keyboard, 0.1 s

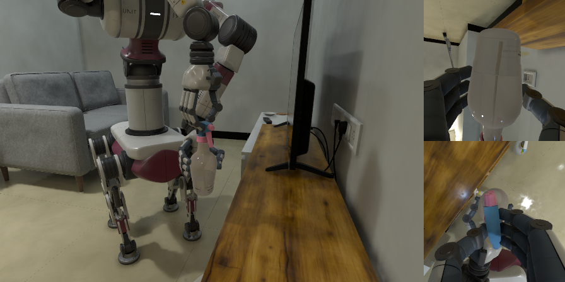R -25 143 651, -1 100 0, -88 -1 -48, 8, tips 0 -14 145, 23 12 146, 0 12 147, -23 13 146. L -26 265 658, 15 32 -94, 99 0 16, 65, tips 0 42 144, 23 -37 146, 0 -40 147, -23 -38 147. Camera 404, 0 28 96, 100 0 0

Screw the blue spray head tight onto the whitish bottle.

R> x8 thumb 0 -12 7 index 0 7 3 middle 0 7 3 ring 0 6 3 L> x15
